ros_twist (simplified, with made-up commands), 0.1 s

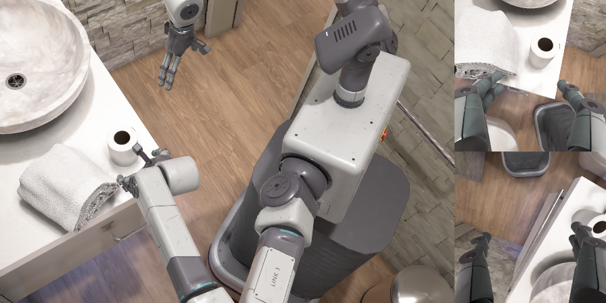R 490 16 1077, 0 0 -100, 0 100 0, 126, tips 0 -75 146, 12 74 147, -12 74 147. L 427 303 1018, 57 -19 -80, -23 -97 6, 90, tips 0 54 147, 12 -53 148, -12 -53 148. Camera 89 718 2141, 14 -45 -88, -87 -49 11

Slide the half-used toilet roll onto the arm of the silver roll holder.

right_twist: {linear: {x: 0.000, y: 0.000, z: 0.000}, angular: {x: 0.00, y: 0.00, z: 0.00}}
right_gripper: {position: 0.126}
right_thumb: {thumb_x: 0.000, thumb_y: 0.000, thumb_z: 0.000}
right_index: {index_x: 0.000, index_y: 0.000, index_z: 0.000}
right_middle: {middle_x: 0.000, middle_y: 0.000, middle_z: 0.000}
left_twist: {linear: {x: 0.108, y: -0.064, z: -0.025}, angular: {x: -0.11, y: -0.59, z: -0.24}}
left_gripper: {position: 0.103}
left_thumb: {thumb_x: 0.000, thumb_y: 0.000, thumb_z: 0.000}
left_index: {index_x: 0.000, index_y: 0.000, index_z: 0.000}
left_middle: {middle_x: 0.000, middle_y: 0.000, middle_z: 0.000}
